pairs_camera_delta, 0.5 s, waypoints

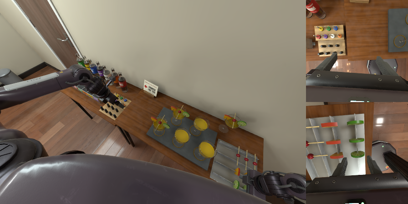R 469 435 588, -1 58 81, -48 71 -51, 55. L -235 -2 710, 19 37 91, 78 51 -37, 110. Base. Camera 820, 0 -58 -81

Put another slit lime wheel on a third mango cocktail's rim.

R: position x=+0 y=+27 z=+35 rotation rx=-0.1 ry=+0.8 rz=+0.2 | L: position x=+0 y=+0 z=+0 rotation rx=+0.0 ry=+0.1 rz=-0.1 | base forward=+0 left=+0 turn_left=+0.0
